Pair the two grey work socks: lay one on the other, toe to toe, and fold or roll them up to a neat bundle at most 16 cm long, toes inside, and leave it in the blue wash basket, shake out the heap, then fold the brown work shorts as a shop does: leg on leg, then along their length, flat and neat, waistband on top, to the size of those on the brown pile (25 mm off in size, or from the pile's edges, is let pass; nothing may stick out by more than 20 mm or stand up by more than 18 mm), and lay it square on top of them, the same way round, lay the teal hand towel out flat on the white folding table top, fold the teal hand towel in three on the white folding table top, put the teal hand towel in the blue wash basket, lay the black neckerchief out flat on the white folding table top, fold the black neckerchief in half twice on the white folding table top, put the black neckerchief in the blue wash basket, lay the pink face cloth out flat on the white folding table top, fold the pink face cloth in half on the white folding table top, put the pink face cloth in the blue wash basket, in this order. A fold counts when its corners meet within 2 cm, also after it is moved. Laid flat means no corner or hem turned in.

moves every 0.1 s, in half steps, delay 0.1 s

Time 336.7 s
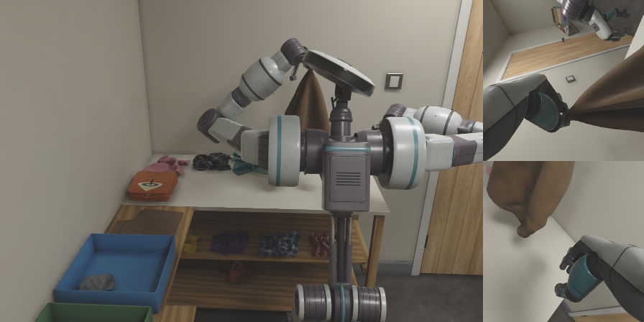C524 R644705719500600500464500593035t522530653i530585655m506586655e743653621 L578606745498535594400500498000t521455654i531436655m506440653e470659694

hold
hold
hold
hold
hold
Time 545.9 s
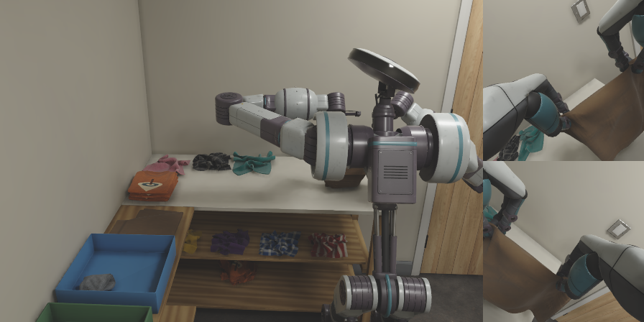C524 R656683734502598520491480598003t522538653i530559654m507563656e744703666 L606683736502598521484521404000t523461653i531439654m505441654e485637690

R494446499504500498500e503454532 L492446499506502501500
R494448499504502498500e517434530 L494448501
R496456500504502500500e524432520 L494456501504500500500
R496466500504500500500e521446514 L496468502
R498476500e515460509 L498476502502500500500
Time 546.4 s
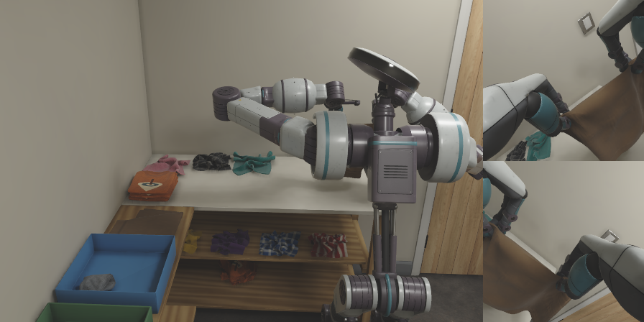C524 R655670734502597525492476597003t522538653i530559654m507563656e746689673 L604670737502597525483525405000t523461653i531439654m505441654e483632689

Re508478503 L498486502
R500496500
hold
hold
hold
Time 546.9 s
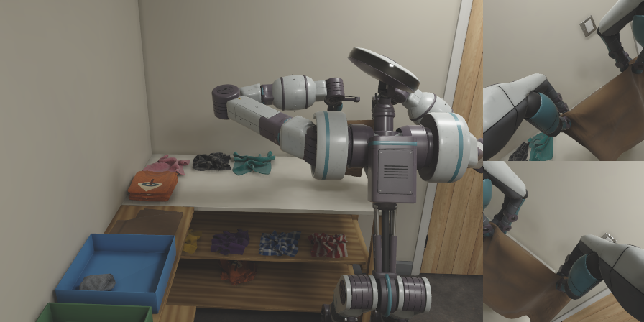C524 R654667734502597525492475597003t522538653i530559654m507563656e747687673 L604667737502597526483526405000t523461653i531439654m505441654e483631688

hold
hold
hold
hold
hold
